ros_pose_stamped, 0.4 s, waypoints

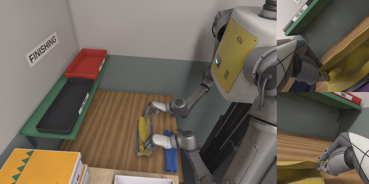R 404 -104 78, 52 18 -84, 80 -43 41, 0, tips 18 46 135, 25 56 136, 6 50 133, -11 51 131. L 393 119 76, 52 11 -84, -85 8 -52, 0, tips 17 -43 136, 18 -57 136, 7 -48 68, -11 -46 60. Base. Camera 437 574 885, 3 -75 -66, -100 -8 4
right_pose: {position: {x: 0.4041, y: -0.1037, z: 0.0780}, orientation: {x: 0.800, y: 0.527, z: 0.277, w: 0.073}}
right_gripper: {position: 0.0000}
right_thumb: {thumb_x: 0.0177, thumb_y: 0.0462, thumb_z: 0.1351}
right_index: {index_x: 0.0253, index_y: 0.0562, index_z: 0.1363}
right_middle: {middle_x: 0.0058, middle_y: 0.0500, middle_z: 0.1333}
right_ring: {ring_x: -0.0111, ring_y: 0.0511, ring_z: 0.1311}
left_pose: {position: {x: 0.3935, y: 0.1191, z: 0.0762}, orientation: {x: -0.663, y: 0.695, z: -0.148, w: 0.236}}
left_gripper: {position: 0.0000}
left_thumb: {thumb_x: 0.0171, thumb_y: -0.0429, thumb_z: 0.1358}
left_index: {index_x: 0.0179, index_y: -0.0571, index_z: 0.1361}
left_middle: {middle_x: 0.0067, middle_y: -0.0484, middle_z: 0.0679}
left_ring: {ring_x: -0.0107, ring_y: -0.0462, ring_z: 0.0600}
base: {forward: 0.0000, left: 0.0000, turn_left: 0.000}

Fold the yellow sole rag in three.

right_pose: {position: {x: 0.4033, y: -0.1040, z: 0.0754}, orientation: {x: 0.799, y: 0.525, z: 0.284, w: 0.078}}
right_thumb: {thumb_x: 0.0199, thumb_y: 0.0657, thumb_z: 0.1277}
right_index: {index_x: 0.0219, index_y: 0.0428, index_z: 0.1312}
right_middle: {middle_x: 0.0064, middle_y: 0.0490, middle_z: 0.1333}
right_ring: {ring_x: -0.0111, ring_y: 0.0514, ring_z: 0.1308}
left_pose: {position: {x: 0.3924, y: 0.1189, z: 0.0741}, orientation: {x: -0.658, y: 0.695, z: -0.157, w: 0.244}}
left_thumb: {thumb_x: 0.0201, thumb_y: -0.0648, thumb_z: 0.1279}
left_index: {index_x: 0.0209, index_y: -0.0374, index_z: 0.1283}
left_middle: {middle_x: 0.0067, middle_y: -0.0479, middle_z: 0.0683}
left_ring: {ring_x: -0.0107, ring_y: -0.0460, ring_z: 0.0602}
